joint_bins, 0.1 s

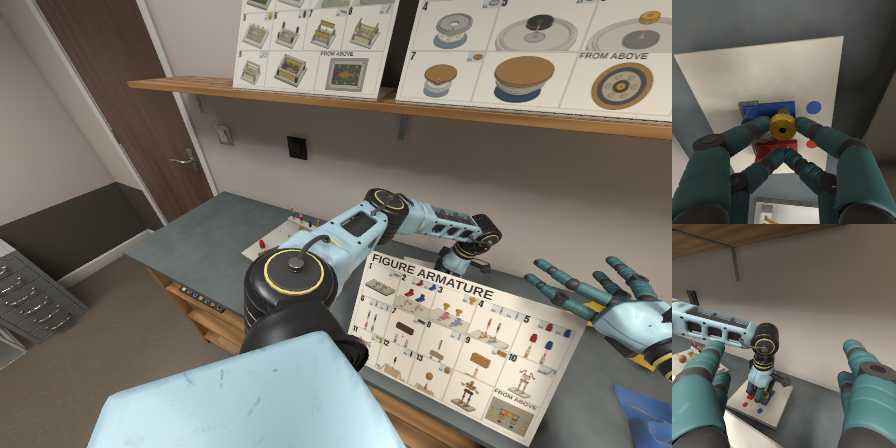R joints 66 9 -70 74 -62 20 -145, 567 206 337, 26 96 -8, 97 -26 0, 112, tips 19 -66 131, 19 66 131, -19 66 131, -19 -66 131. L joints 77 46 -97 55 -96 81 -121, 539 423 66, -13 15 -98, -69 -73 -2, 20, tips 19 17 130, 19 -19 130, -19 -5 130, -19 5 130. Torso joints 803. Base. Head 72 38. Camera 82 84 655, 23 75 -62, 95 -30 0

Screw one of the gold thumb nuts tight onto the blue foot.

128 128 128 128 128 128 128 255 128 128 128 128 128 128 128 128 128 128 128 128 128 130 127 131 126 126 115 11 128 128 128 128 128 128 128 128 128 128 128 128 128 128 128 128 128 128
